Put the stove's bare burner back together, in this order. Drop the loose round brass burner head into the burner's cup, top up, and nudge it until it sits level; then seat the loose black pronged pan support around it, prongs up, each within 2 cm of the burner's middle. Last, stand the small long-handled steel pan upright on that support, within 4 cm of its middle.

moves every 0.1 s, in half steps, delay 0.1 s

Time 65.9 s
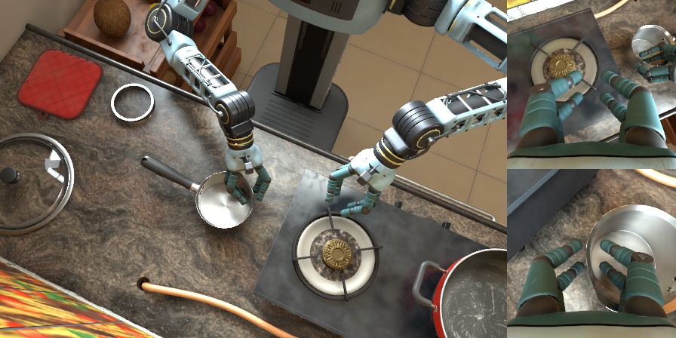C571 R508748316517573434403500474024t518480631i519520631m481520631r481481631e457721415 L556712303455578457430499572025t519521631i519479631m481479631r481521631e649673360

R496416511
R491398518t500494500i500506500m500507500r500493500
R472394529500502500500t500487500i500513500m500513500r500487500e473460494
R452400542502506500500e459462510 L496500503
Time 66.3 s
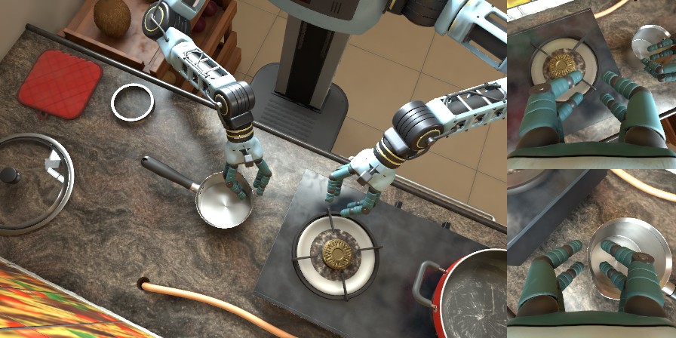C571 R507735317517573434403500474030t518477631i519523631m481523631r481477631e454716413 L556712302455578457430499572025t519521631i519479631m481479631r481521631e649673360

R428418556502510500500i500508500e448468530 L477506506
R411434564504514499500e442476547 L455514507498498500500
R399454570504518499500e441482562 L429526509498492500500
R394466573504520499500e442484570 L408534510496488501500
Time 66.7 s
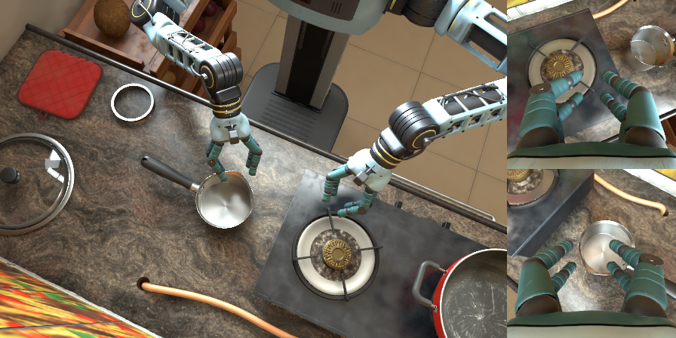C571 R496721326514573434402500480049t518467631i519532631m481532631r481468631e445712420 L552713303455578456430500571025t519521631i519479631m481479631r481521631e645672357

R392476573504520499500e445484577 L395540512494484503500
R390480575506520501500e448482583 L387544513494482503500
R390482575506520501500e452478586 L383544514493480505500
R390484575506522501500e455476592 L383544514493478505500
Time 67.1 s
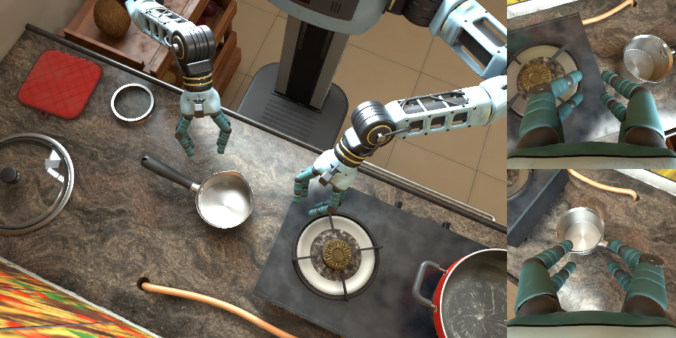C571 R478717337506575434400501491050t518467631i519533631m481533631r481467631e436709433 L535720304459577451424501565025t519521631i519479631m481479631r481521631e629670348

R390486573504522499500 L387542513493480505500
R392486573504522499500 L395538512495482505500
R392484573504520499500 L411532512
R394484573504520501500 L432526508496492503500e424510491
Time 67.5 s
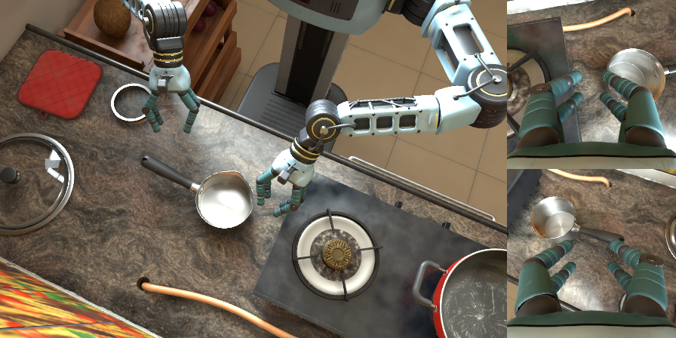C571 R460715349499576435400501503050t518467631i519533631m481533631r481467631e430704449 L517727305463574444417501556025t519521631i519479631m481479631r481521631e610672343

R397484570504516501500 L457516507
R407484565504514501500 L476508504
R422486556
R438488544
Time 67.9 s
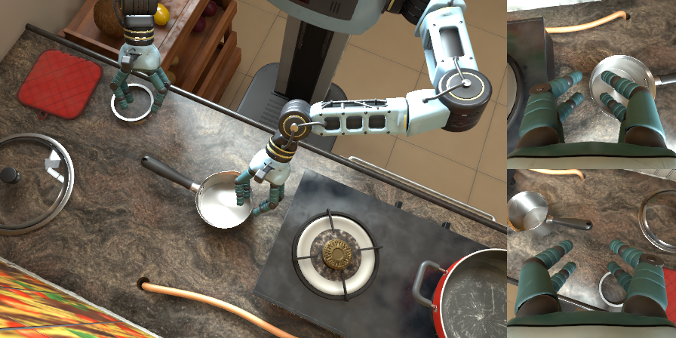C571 R443712360493577437401501512050t518467631i519533631m481533631r481467631e428695466 L509730306464573442416501554025t519521631i519479631m481479631r481521631e603672342

R462492528
hold
R495498507
hold
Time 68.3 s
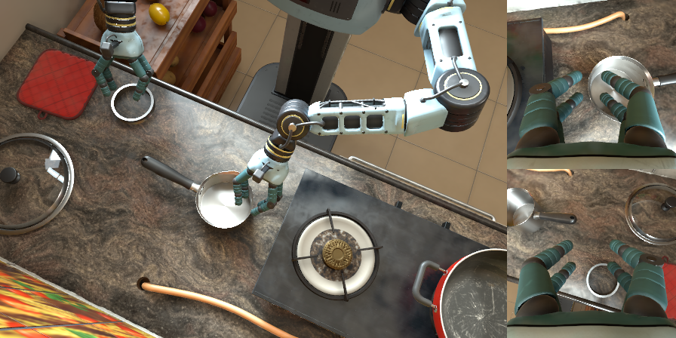C571 R436711364492578437401501513050t518467631i519533631m481533631r481467631e428691471 L509730306464573442416501554025t519521631i519479631m481479631r481521631e603673342

hold
hold
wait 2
R506500499 L504500501
L506500501
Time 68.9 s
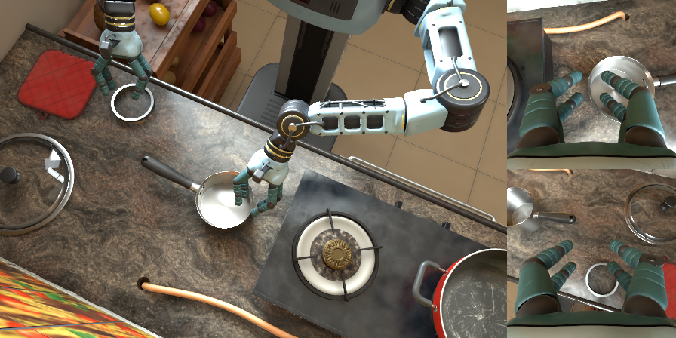C571 R436711364492578437401500513050t518467631i519533631m481533631r481467631e428691471 L509730306464573442416501554025t519521631i519479631m481479631r481521631e603673342

hold
hold
hold
hold
L497514492e493520497
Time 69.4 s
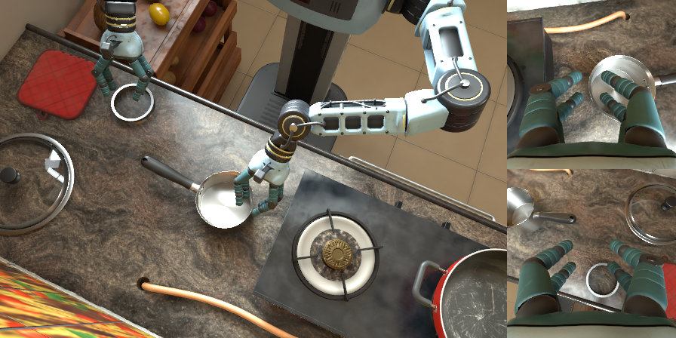C571 R437712364492578437401500513050t518467631i519533631m481533631r481467631e428691471 L509730306464573442416501554025t519521631i519479631m481479631r481521631e604673342

L494532485500500502500e493542495
L493554483e495564495
Re500498498 L496566486e497580496
R502498502 L499568492500502502500e502582500
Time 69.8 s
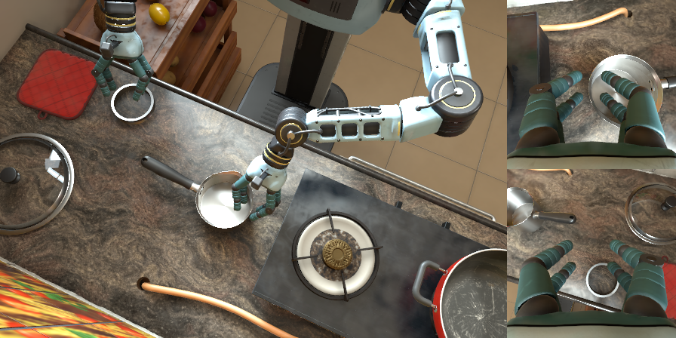C571 R437712364492578437401500513050t518467631i519533631m481533631r481467631e428691471 L508737303464573442416500554025t519521631i519479631m481479631r481521631e603681341

L500560498e498574502
L502550500500500502500e501556504
L502536502e501540504
L502522502e503526504
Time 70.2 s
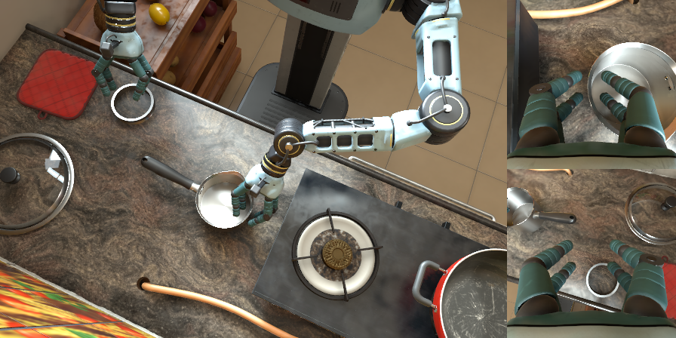C571 R437712364492578437401500513050t518467631i519533631m481533631r481467631e428690471 L508746303463573443416500554025t519521631i519479631m481479631r481521631e603691342

hold
hold
hold
hold
Lt500495500i500505500m500505500r500495500
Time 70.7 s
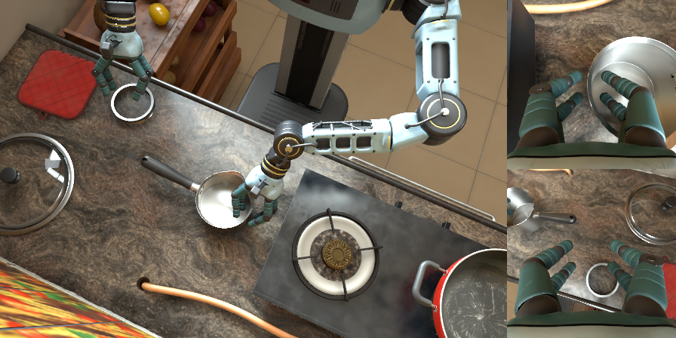C571 R437712364492578437401500513050t518467631i519533631m481533631r481467631e428690471 L508748303463573443416500554025t519521631i519479631m481479631r481521631e603693342

hold
Lt500495500i500505500m500505500r500495500
Lt500495500i500506500m500505500r500495500
Lt500495500i500505500m500505500r500495500
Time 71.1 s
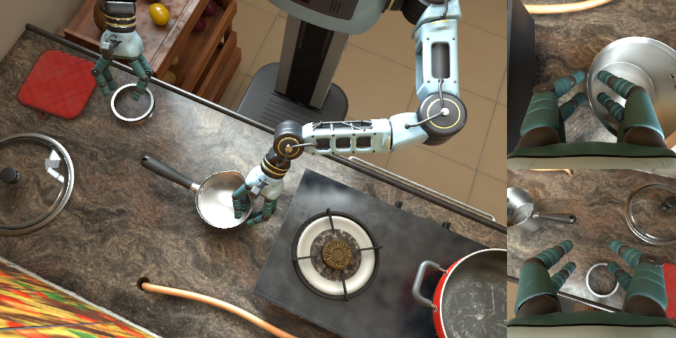C571 R437712364492578437401500513050t518467631i519533631m481533631r481467631e428690471 L508748303463573443416500554014t519515631i519485631m481484631r481516631e603693342

Lt500495500i500505500m500505500r500495500
Lt500495500i500506500m500505500r500495500
Lt500495500i500505500m500505500r500495500
Lt500495500i500506500m500505500r500495500
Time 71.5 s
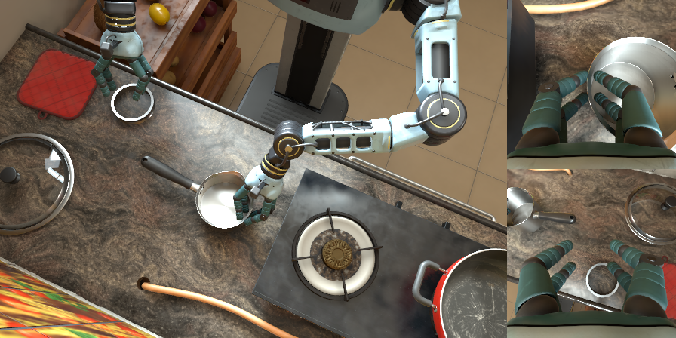C571 R436712364492578437401500513050t518467631i519533631m481533631r481467631e428690471 L507748303463573443416499554002t519509631i519491631m481490631r481511631e603693342

Lt500500499i500505500m500505500r500495500
Lt500495498i500508497m500507497r500493497
Lt500485492i500521487m500520488r500479488
Lt500477487i500531478m500530479r500468478
Lt500476485i500533474m500532476r500466475
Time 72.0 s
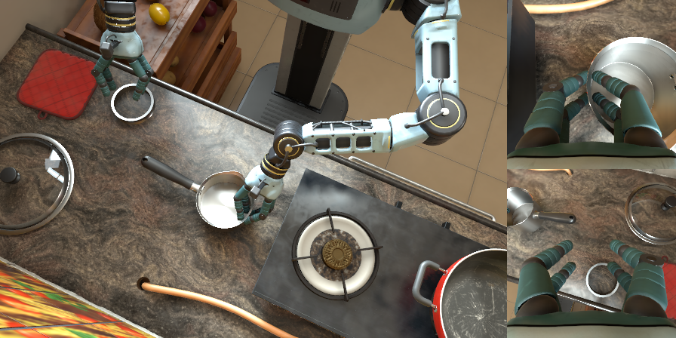C571 R436712364492578437401500513050t518467631i519533631m481533631r481467631e428690471 L507748303463573443416499554000t519507631i519494631m481494630r481508631e603693342

L504498501500504502500t500479488i500530479m500528481r500469479
L504494501503508506500t500483491i500524485m500522486r500476485
L504488501506512511500i500526483m500524485r500474483
L502484502508518515500t500480489i500529480m500527482r500471481
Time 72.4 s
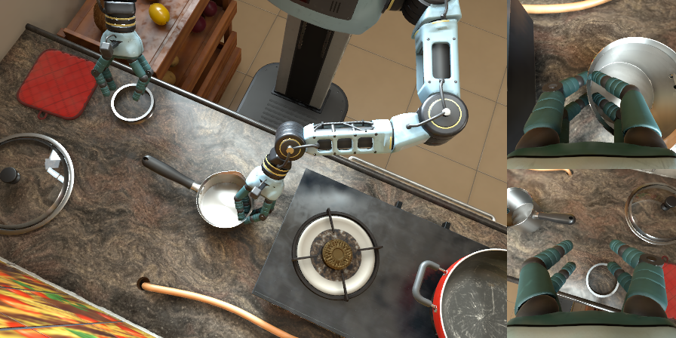C571 R436712364492578437401500513050t518467631i519533631m481533631r481467631e428690471 L508747303460573445418497557000t519507630i519494631m481494630r481508631e605693342

L500480502513522520500t500478487i500531477m500530479r500468478
L496476503516528526500t500476486i500532476m500532477r500467476
L496458503516526526500
L504430499514520524500i500531478e541476502
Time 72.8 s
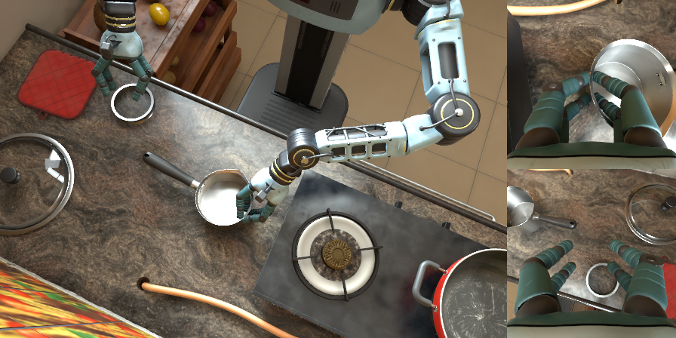C571 R436712364492578437401501513050t518467631i519533631m481533631r481467631e428690471 L507744303445572457427484566000t518508631i519495630m481493630r481507631e611693342

L521400493e541462502
L544380483506502511500e554452506
L568376471503494506500e562450511
L590386464501490504500e569456518
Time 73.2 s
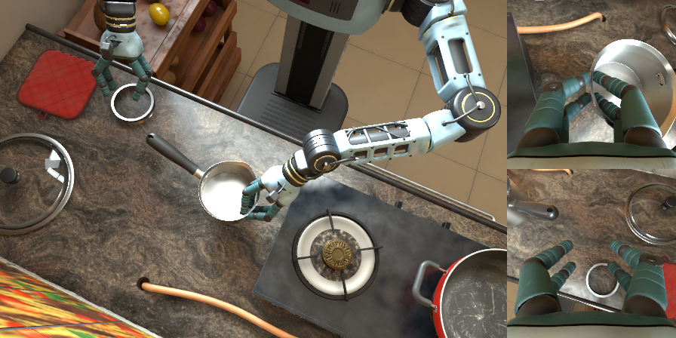C571 R436712364492578437401501513050t518467631i519533631m481533631r481467631e428690471 L512728301439569461430477568000t518508631i519496630m481493630r481507631e619686343

L605400456501488504500e577466525
L616416450500486502500e577476529
L623430447502486502500e576482533
L627442444502486502500e572488536
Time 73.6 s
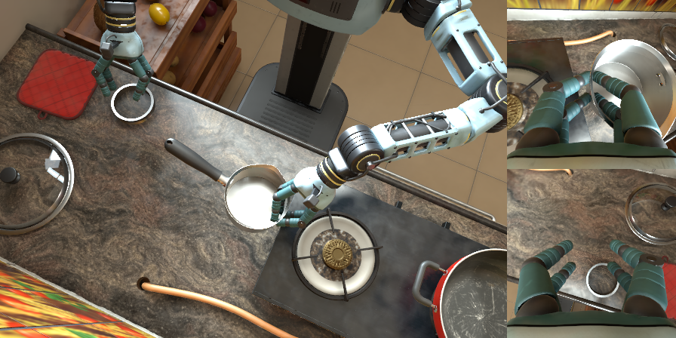C571 R437712364492578437401500513050t518467631i519533631m481533631r481467631e428690471 L529713293442569457426477563000t518508631i519496630m481493630r481507631e632681348

L629452444502486502500e566490536
L631460444500486502500
L631468444500486502500
L629478446500488502500
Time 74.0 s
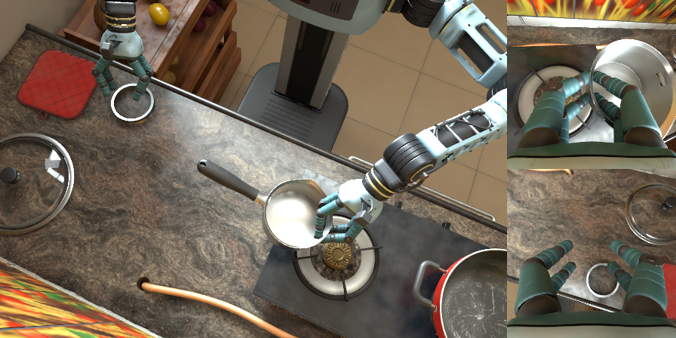C571 R437712364492578437401500513050t518467631i519533631m481533631r481467631e428690471 L550707283445569453421477557000t518508631i519496630m481493630r481507631e642680354

L620490449502490502500
L606506455502492502500
L582518465
L554528480
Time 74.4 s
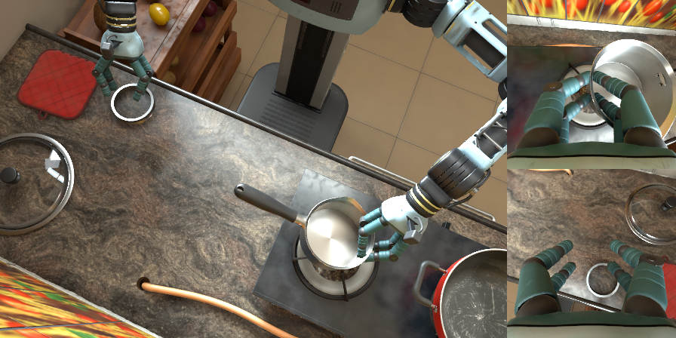C571 R437712364492578437401500513050t518467631i519533631m481533631r481467631e428690471 L568707275447569451419476553000t518508631i519496630m481493630r481507631e649681359

L529528492500498502500
L514520498t501476485i500530479
hold
L502502502
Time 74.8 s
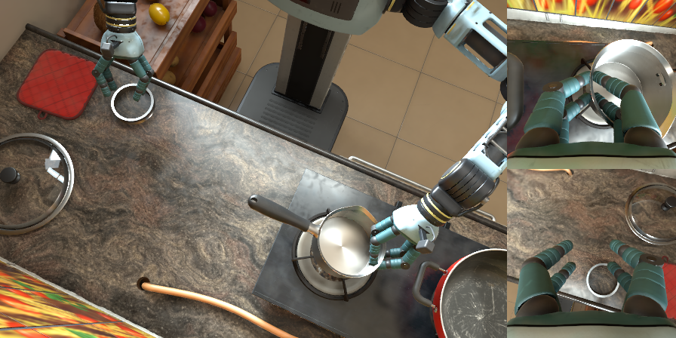C571 R437712364492578438401500513050t518467631i519533631m481533631r481467631e428690471 L572712274448569450419476553000t518508631i519496630m481493630r481507631e650682360

hold
L500496502501500504500
hold
L501496504
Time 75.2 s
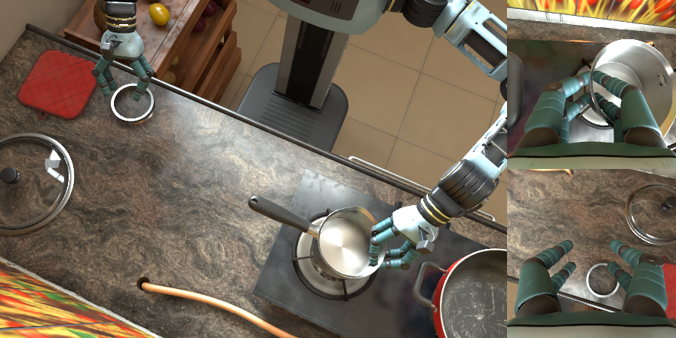C571 R437712364492578438401500513050t518467631i519533631m481533631r481467631e428690471 L572712274447569450419476553000t519508631i519496630m481493630r481507631e650682360

hold
L500504502500498502500
L500510502500496500500
L498514500499494496500
L498516502499490492500
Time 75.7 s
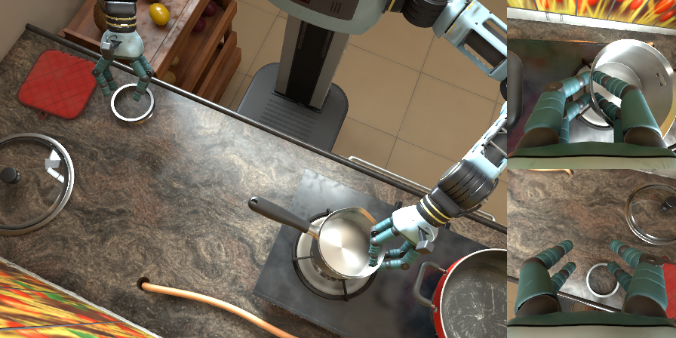C571 R437712364492578438401500513050t518467631i519533631m481533631r481467631e428690471 L572713273448569449418476552000t519508631i519496630m481493630r481507631e650683360

L496512503496486486500
L497510505493480483500
L497504505493476479500
L497502505492476477500e479486485
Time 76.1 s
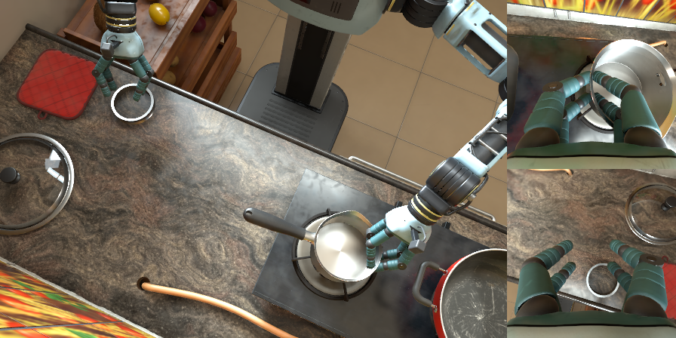C571 R437712364492578438401500513050t518467631i519533631m481533631r481467631e428690471 L572716273459572444412485545000t519508631i519496630m481494630r481507631e648682358

L499502504493478479500
L496502503491482481500t500481490i500523485m500525485r500474483
L500502502494488487500t500494498i500509496m500509496r500490496
Lt500502500i500499500m500499500r500501500
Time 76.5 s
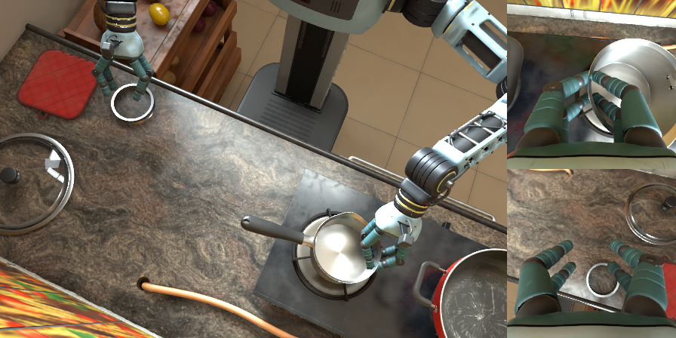C571 R437712364492578437401500513050t518467631i519533631m481533631r481467631e428690471 L572716273475573436406498535000t519507630i519495630m481494630r481507631e645681356

Lt500504500i500498499m500497500r500503500
Lt500505500i500496499m500495500r500505500
Lt500512500i500487499m500488500r500512499
Lt500509500i500486500r500511500
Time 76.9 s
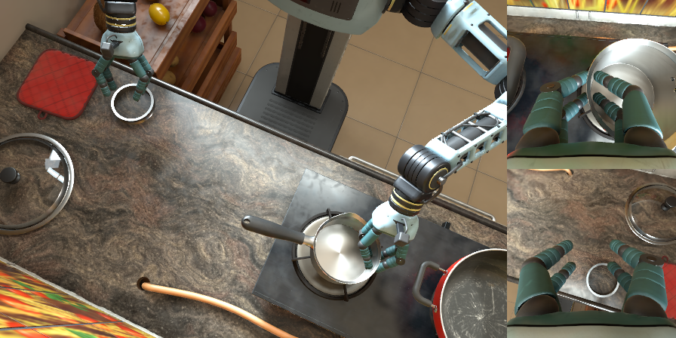C571 R437712364492578437401500513050t518467631i519533631m481533631r481467631e428690471 L572716273477573435406500533005t519512631i519491630m481489630r481511631e645681356

Lt500506500i500491500r500507500
hold
Li500500501
hold
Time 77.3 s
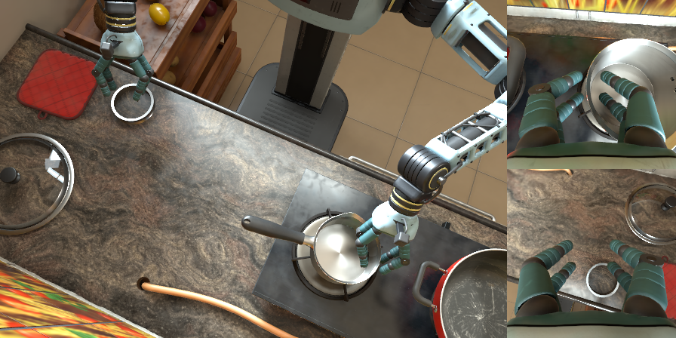C571 R437712364492578437401500513050t518467631i519533631m481533631r481467631e428690471 L572716273477573435406500533024t519520631i519480631m481480631r481520631e645681356

hold
L505482503t500504500i500496500m500497500r500504500
L509460505
L511434506i500497500
L514414510t500506500i500494500m500494500r500506500
L517402522t500515500i500485500m500485500r500515500
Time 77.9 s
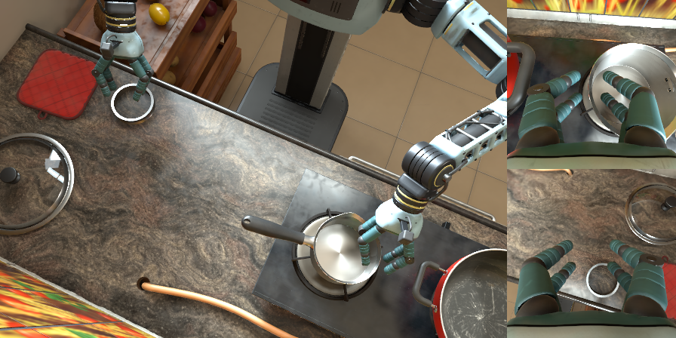C571 R437712364492578437401500513050t518467631i519533631m481533631r481467631e428690471 L573710274477573435406500533031t519524631i519477631m481477631r481523631e646679356

L522396537
L527406559t500509500
L532418578m500495500
L536438590
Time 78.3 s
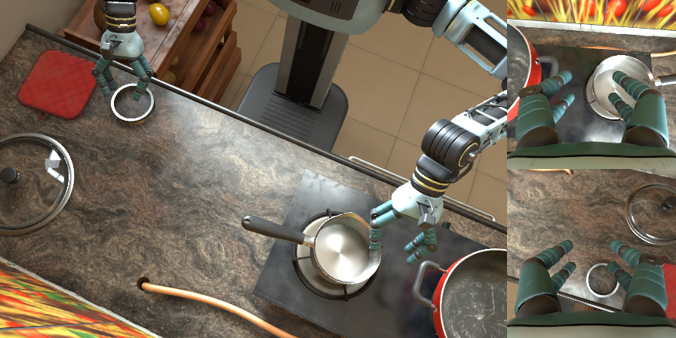C571 R437712364492578437401500513050t518467631i519533631m481533631r481467631e428690471 L576694280477573435406500533058t519537631i519463631m481464631r481537631e649676360

L534454590
L530468580
L524476565
L515486542
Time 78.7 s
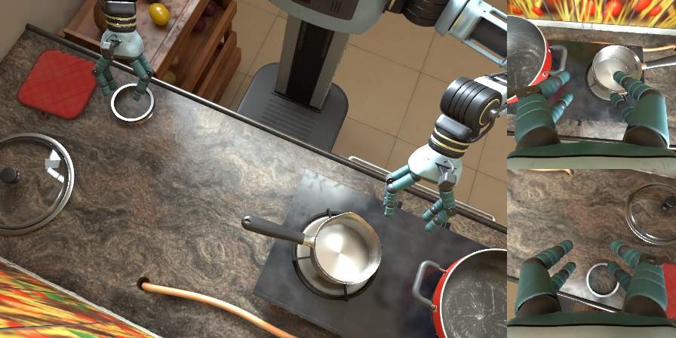C571 R437712364492578437401500513050t518467631i519533631m481533631r481467631e428690471 L582686294477572435406500533059t519538631i519462631m481462631r481538631e656676366

L508494523
hold
hold
hold
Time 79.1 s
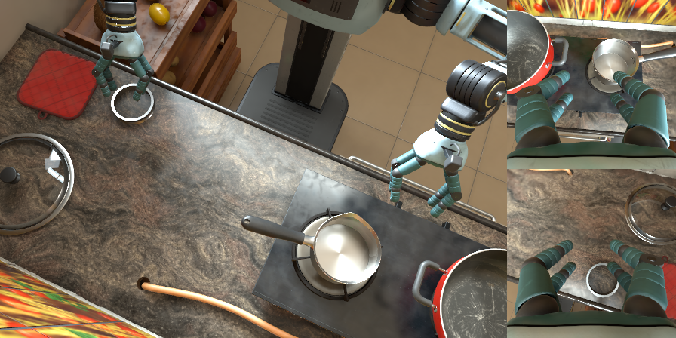C571 R437712364492578437401500513050t518467631i519533631m481533631r481467631e428690471 L583685298477573435406500533059t519538631i519462631m481462631r481538631e656677367

hold
hold
hold
hold
L498498502
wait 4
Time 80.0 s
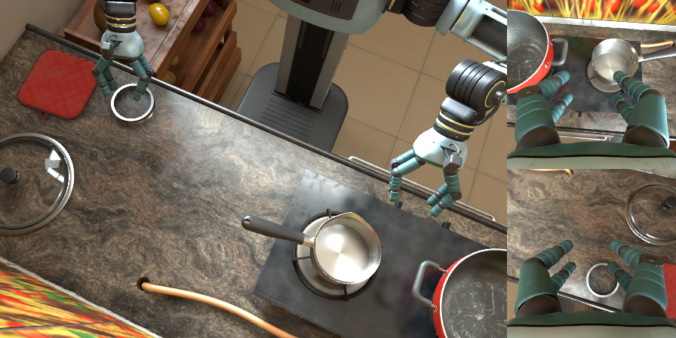C571 R437712364492578437401500513050t518467631i519533631m481533631r481467631e428690471 L583685298477573436406500533059t519538631i519462631m481462631r481538631e656676367

hold
hold
hold
hold
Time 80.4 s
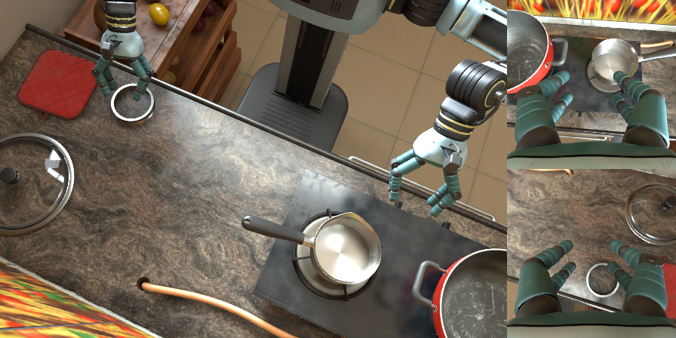C571 R437712364492578437401500513050t518467631i519533631m481533631r481467631e428690471 L583685298477573436406500533059t519538631i519462631m481462631r481538631e656676367

hold
hold
hold
hold
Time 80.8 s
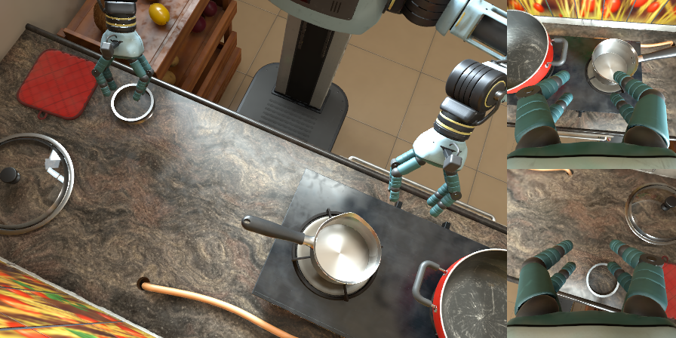C571 R437712364492578437401500513050t518467631i519533631m481533631r481467631e428690471 L583685298477573436406500533059t519538631i519462631m481462631r481538631e656676367

done
